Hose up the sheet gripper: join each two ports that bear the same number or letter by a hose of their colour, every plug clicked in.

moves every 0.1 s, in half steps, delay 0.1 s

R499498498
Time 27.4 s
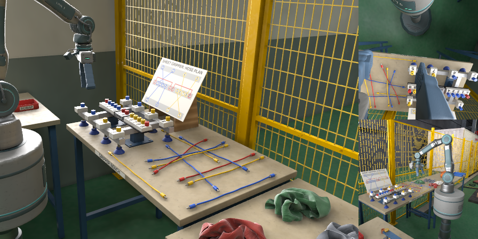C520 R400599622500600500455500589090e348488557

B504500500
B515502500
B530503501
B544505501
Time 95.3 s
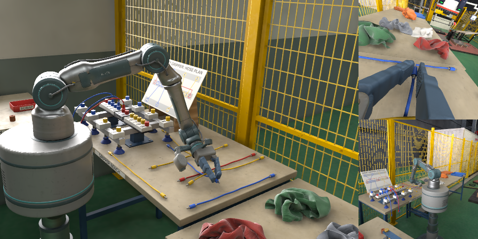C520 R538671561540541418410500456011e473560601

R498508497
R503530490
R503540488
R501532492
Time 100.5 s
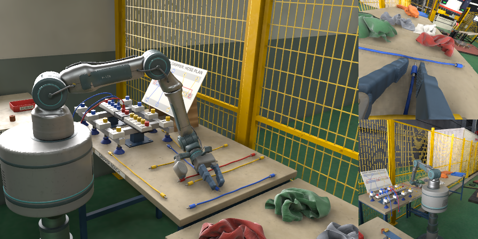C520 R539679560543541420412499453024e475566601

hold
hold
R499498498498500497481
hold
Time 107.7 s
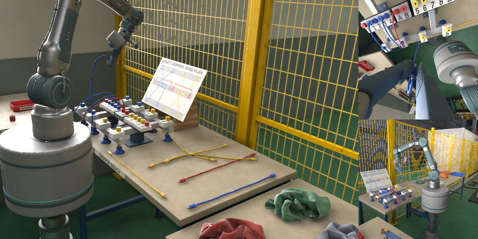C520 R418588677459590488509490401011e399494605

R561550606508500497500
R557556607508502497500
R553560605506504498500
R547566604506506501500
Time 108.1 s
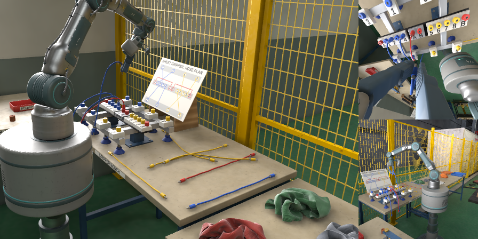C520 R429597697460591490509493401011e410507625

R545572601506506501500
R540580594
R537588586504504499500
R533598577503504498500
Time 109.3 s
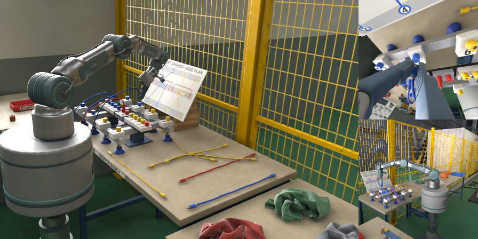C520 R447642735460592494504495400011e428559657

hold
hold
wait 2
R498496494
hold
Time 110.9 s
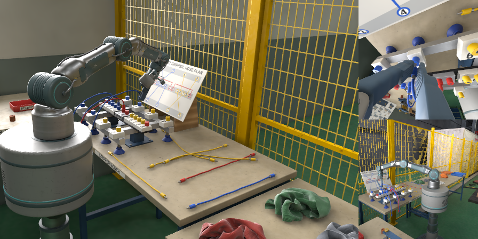C520 R448645735460592494504495400011e429561657

R499508496
R499510496
hold
hold
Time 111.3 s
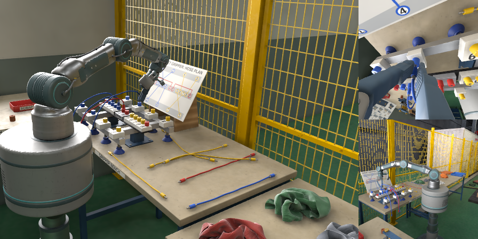C520 R447647735460591494504496400011e429562658

hold
R499510496
R499516496
R499520496
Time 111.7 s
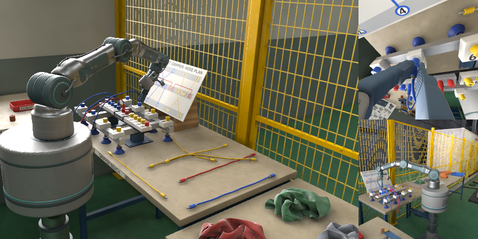C520 R447647735460591494504496400011e429563658

R499522496
R499526496
R499530496
R499524496
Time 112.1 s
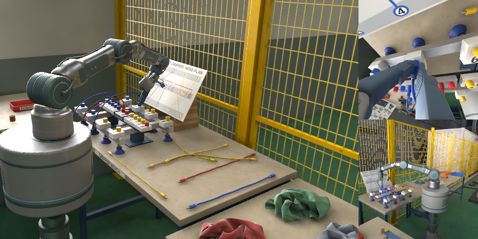C520 R447649735459591495504496400011e429564658

hold
hold
R499522496
R499514496
R499504496
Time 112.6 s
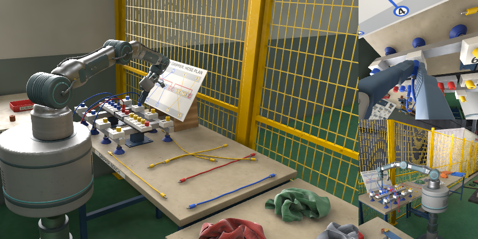C520 R447649735459591495504496400011e429565658

R499498496
R499494496
R499494496500500497500
hold
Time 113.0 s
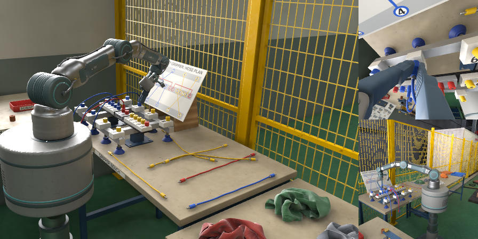C520 R447649735460591494504496400011e429564658

hold
R499494496500500500510
R499494496500500500509
hold
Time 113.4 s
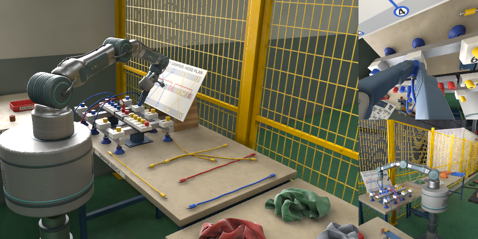C520 R447649735460592494504496400011e429563658

hold
hold
hold
hold
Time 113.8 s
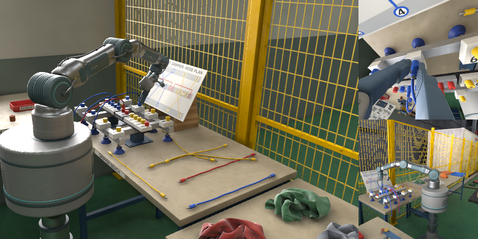C520 R447649735460592494504496400020e429563658

hold
hold
R498496494
R501490492500500500504
R514470492502498499500
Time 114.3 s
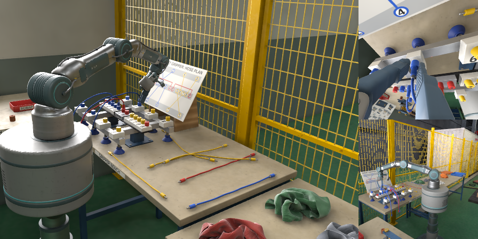C520 R447649734460592494504495400020e429563658

R533454491500502500500
R553448484494530502500
R563460472487564507500
R565472463483584510500
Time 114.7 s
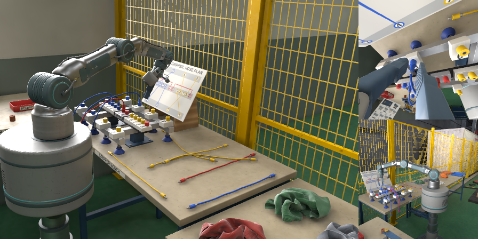C520 R455641733459591497492493401024e432563656

R557482459479590512500
R552492460479592515500
R551496458479592515500
R554500451476592518500
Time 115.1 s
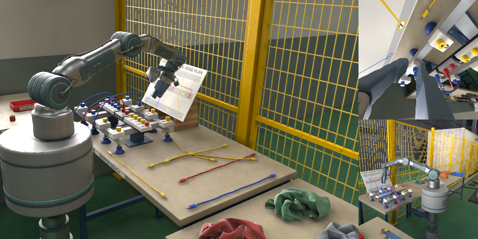C520 R467638726454588512436476427024e440555647

R554502449474590519500
R558506444475590520500
R560508440472588520500
R565510429471588521500
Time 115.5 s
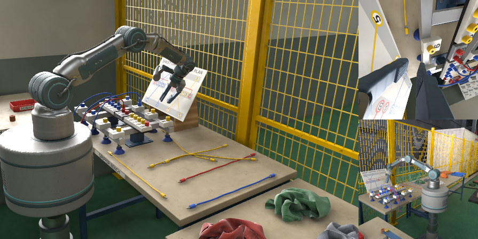C520 R479640716455585526411457484024e446547638

R569514421470588519500
R572518409467588516500
R571522400466588515500
R565526392466588515500
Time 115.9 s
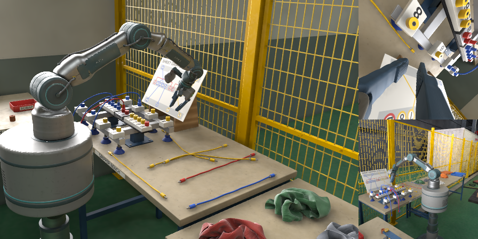C520 R494643700462586533427450547024e451542628

R558528385467588516500
R539528383471588521500
R522528386474588526500
R503524394478586531500
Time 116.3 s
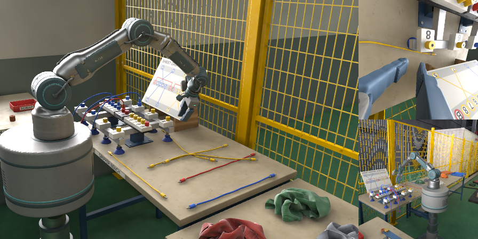C520 R504650677471589535478458588024e455537617

R490522404480586534500
R483518411484584539500
R479516416488584541500
R477516420489582543500
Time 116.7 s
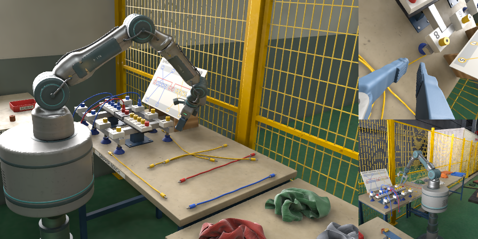C520 R504654660472587540534470589024e458532606

R475514427490580541500
R478510439491566536500
R483506456494550529500
R490502475496528518500
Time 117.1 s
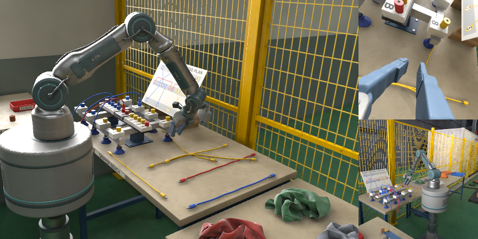C520 R499657644473582550584495554024e459530595

R494500492
hold
R497498502
hold
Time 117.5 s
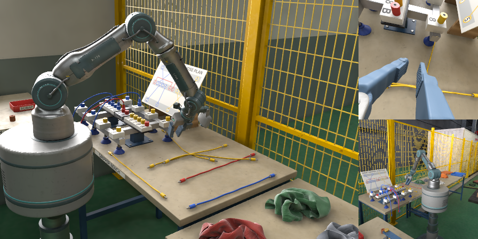C520 R499658642472581552588500547024e460530593

hold
hold
R497498502
R498498504
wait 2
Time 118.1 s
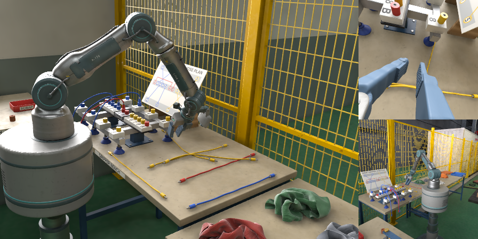C520 R499658643472581551588500547024e460530593

R497498500
hold
R499500486500504497496
R501502460501512494500
R505504425500522490500
R511506391501532487500
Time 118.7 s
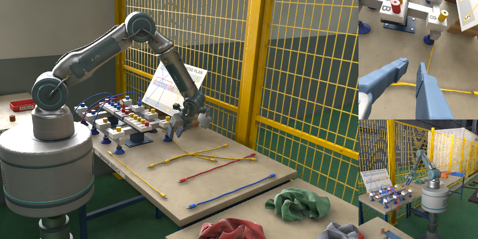C520 R499658641474581552589499546024e460529591

R513510370499538486500
R514510362497544485500
R514510359493548487500
R513508360492550489500
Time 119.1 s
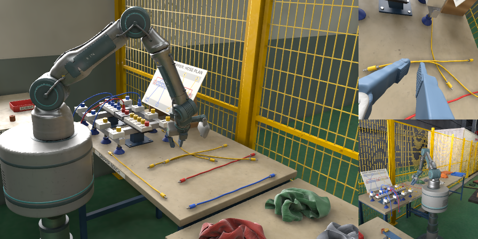C520 R502660615497583556597490520020e457523576

R512508359493550490500
R511506357491552491500
R508506354491554491500
R505504356493554493500
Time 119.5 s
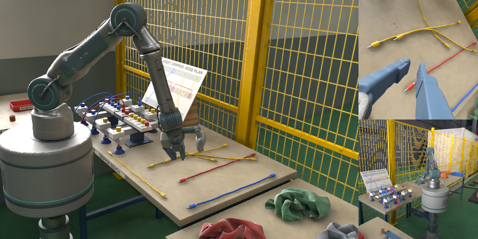C520 R505662586522584549598483486020e454520560

R504504354493554493500
R504502354493554493500
R501500354493554493500
R499498355493554493500
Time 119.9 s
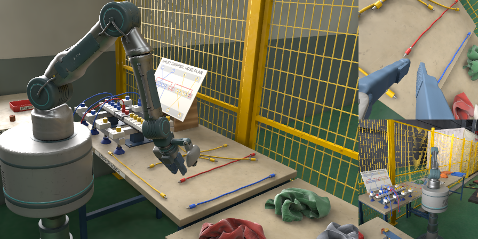C520 R506664557541585534585478452020e449519546

R499498368493548493500
R499496392495540494500
R499496430495526494500
R501496467
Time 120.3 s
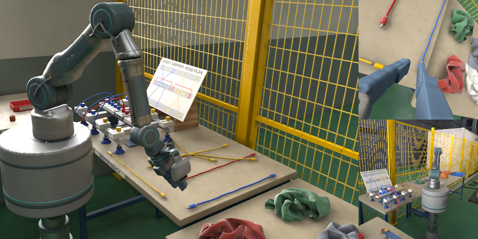C520 R506664533552584517566473430020e444520535

R500496493497504500500
R501496502
hold
hold
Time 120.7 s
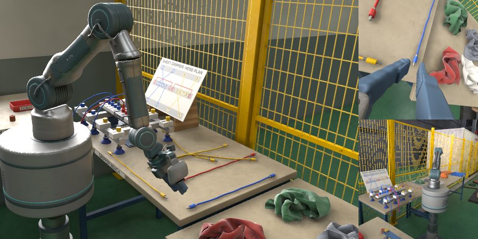C520 R506664527555583511559471425020e444520534

hold
R516518506
R537540510500502500500
R549556514
R547552513499502498500
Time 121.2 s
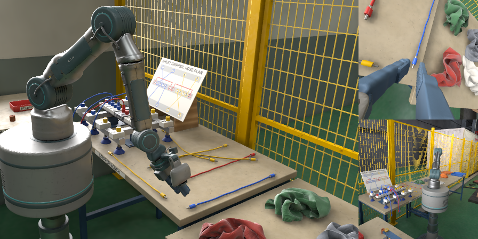C520 R509666527555583511559471425020e448524534

R531544509
R518536504
R507526503
R501518502
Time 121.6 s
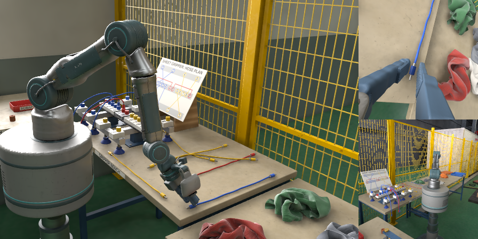C520 R518678530555583510558471424020e456533535

R498512501
R497510500
hold
R499510498
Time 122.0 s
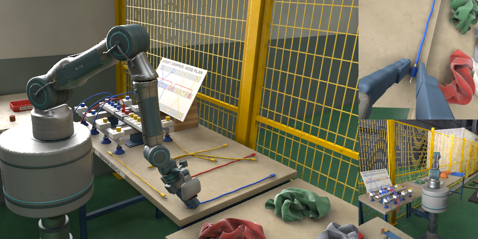C520 R518680530555583511558471424019e457536534

hold
hold
R497506500499500498496
R496504501499500498490
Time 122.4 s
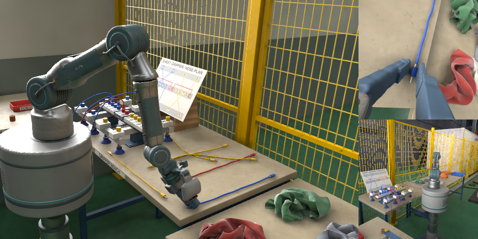C520 R518680530554583511559472424019e457536534

hold
hold
R498500501
hold
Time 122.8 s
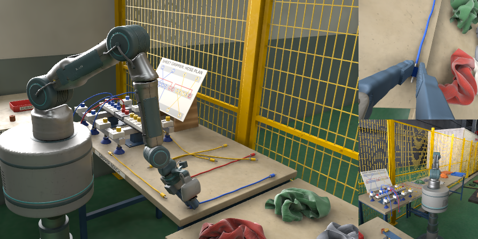C520 R518681530555583511558472424011e457536534

R498500501499500498497
hold
hold
R493482507
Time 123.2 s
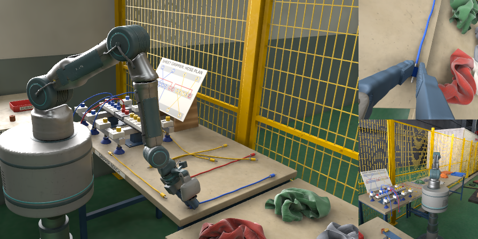C520 R518681530555583510558471424011e457536534

R487466517
R477468529500500500500
R466486539
R464498546
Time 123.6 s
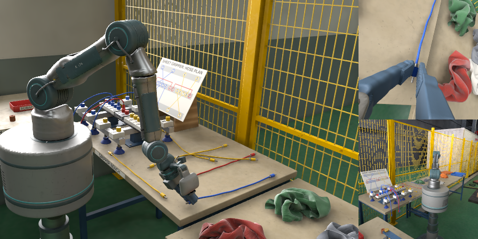C520 R516677533555583510558471424011e455532536

R465502545
R475510533
R482520520500500500509
R491518509
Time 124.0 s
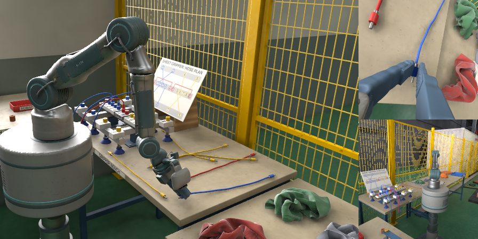C520 R509677541555583510558471424011e456530540

hold
hold
R497492500
R499478498
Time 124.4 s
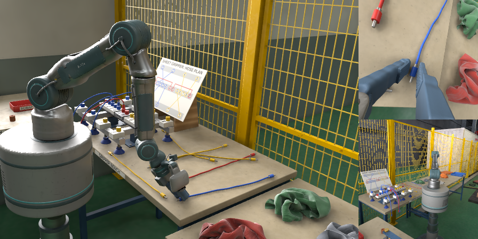C520 R509680542555583510558471424020e458533540

R498458497500500500504
R481444494
R459438490
R449436487
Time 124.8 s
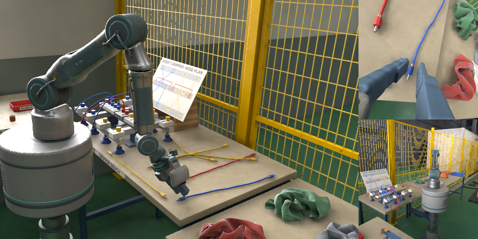C520 R508673541555583510558471424024e454527541

R452440488
R468462493
hold
hold
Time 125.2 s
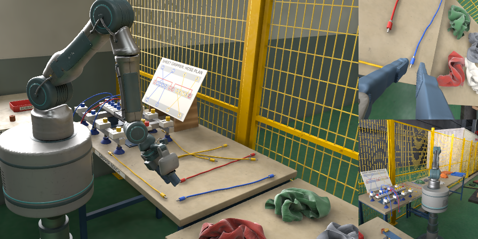C520 R499662539555583510558471424024e444516541

hold
hold
R501496509496482501500
R508496519490462500500
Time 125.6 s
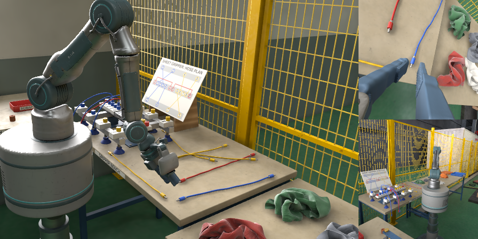C520 R499663539555583510558471424024e444516541

R516498526483438500500
R518500532477424499500
R519500533473414497500
R517500534474412494500
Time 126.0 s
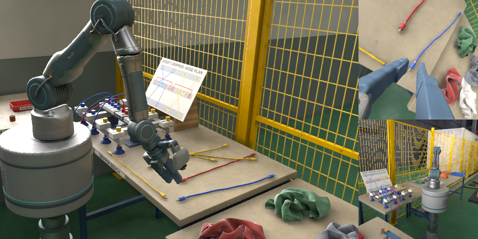C520 R502663543549585521582464455024e444517541

R515500531474410494500
R514500529474410494500
R513498525475410493500
R513498525477408495500
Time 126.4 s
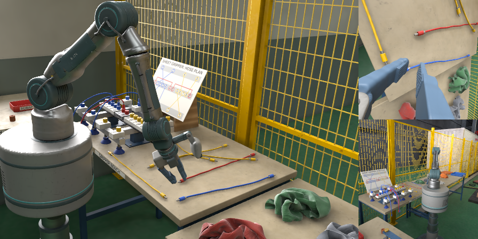C520 R506663549535588532589458518024e447519543

R511500522478408496500
R510500520479408498500
R507500517480410502500
R507498513480410507500
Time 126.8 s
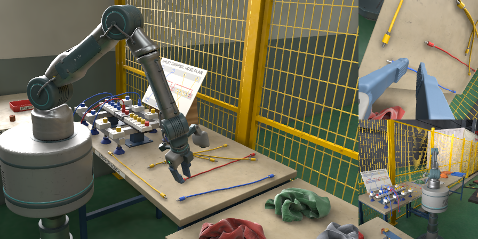C520 R510664554516592534557463573024e452522547

R509498509478410514500
R510496503477410519500
R510494500474414526500
R510490497470418534500
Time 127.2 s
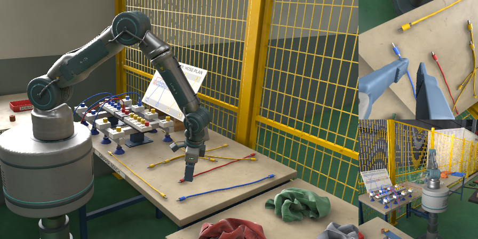C520 R512663556490597522503478597024e459527554

R513484493465426540500
R516478488460434544500
R516476488460448541500
R513478491466464532500
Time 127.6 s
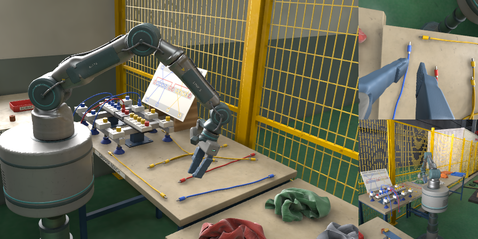C520 R515661554462592488455494589024e468539566

R505486496478480518500
hold
hold
hold
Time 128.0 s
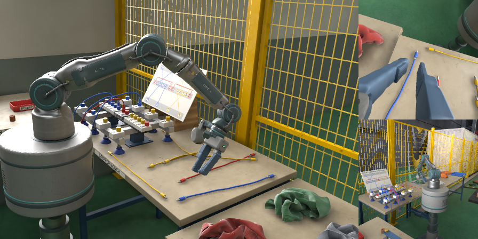C520 R518658553453582466441500581024e472547573

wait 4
R496498501
hold
hold
hold
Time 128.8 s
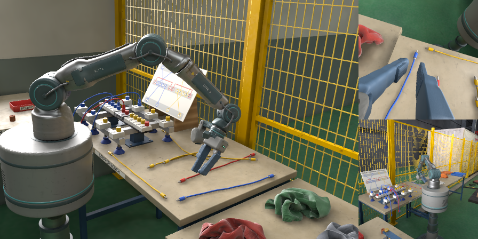C520 R517659553453582466441500581024e472547573

R473516483486500522500
R446536462472500543500
R432558453460502558500
R434556456458502558500
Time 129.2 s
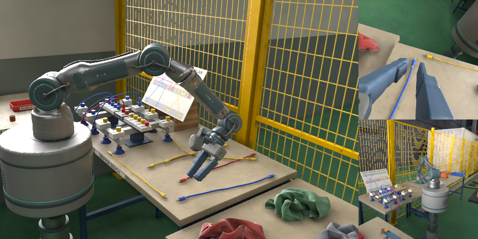C520 R511663548440567457441499581024e476556574

R449558470469502542500
R472556485482500523500
R489542495
R494532499
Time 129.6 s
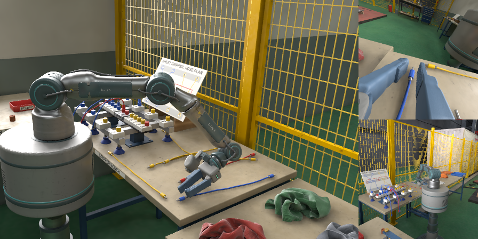C520 R504674543426542448442500582024e481583574

R497516500
R496512501
hold
hold
